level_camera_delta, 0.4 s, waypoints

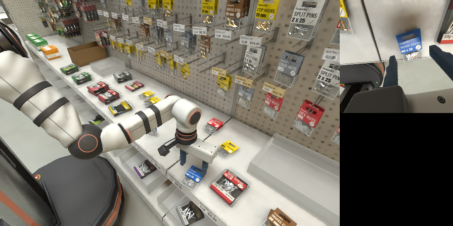R 25 525 410, -4 100 -5, 81 1 -59, 69. Camera 582, -3 60 80, 100 5 0

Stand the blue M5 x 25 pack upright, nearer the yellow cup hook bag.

R501501497499500500500
